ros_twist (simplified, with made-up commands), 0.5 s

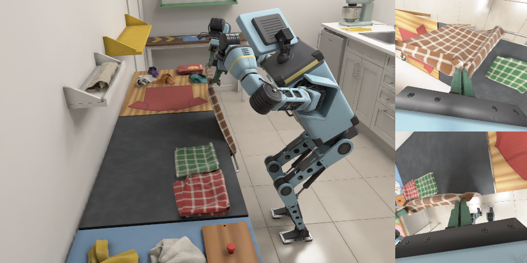R 507 -123 1115, 23 36 -90, 0 -93 -37, 2. L 504 134 1116, 24 -38 -89, 3 92 -38, 2. Base. Camera 659 1588 1600, -3 -89 -46, -100 6 -4

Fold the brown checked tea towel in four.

right_twist: {linear: {x: 0.114, y: 0.000, z: -0.061}, angular: {x: -0.04, y: -0.12, z: -0.02}}
right_gripper: {position: 0.000}
left_twist: {linear: {x: 0.114, y: 0.001, z: -0.061}, angular: {x: 0.06, y: -0.12, z: 0.03}}
left_gripper: {position: 0.001}
cmd_vel: {linear: {x: 0.000, y: 0.000}, angular: {z: 0.000}}
